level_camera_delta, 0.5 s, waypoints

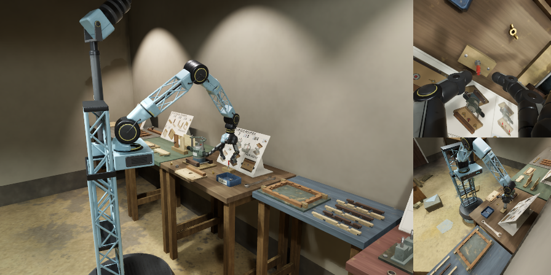R 143 617 1984, -8 100 2, -92 -8 38, 34, tips 0 -30 176, 30 124 157, 0 28 178, -30 125 157. Base. Camera 1564, 0 23 97, 100 1 0

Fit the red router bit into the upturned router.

R500508500500500499499t500500500i500499500m500500500r500500500 B500500500
